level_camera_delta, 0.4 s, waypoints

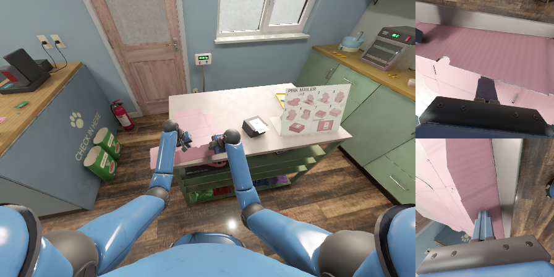R 22 642 469, -36 86 37, 18 45 -87, 0. L -110 681 508, 30 94 18, -92 33 -19, 0. Base. Head 0 50. Camera 1558, 0 77 64, 100 0 0

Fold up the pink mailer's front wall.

R522495494498494500540 L501503499499500500500 B500500500 E500500
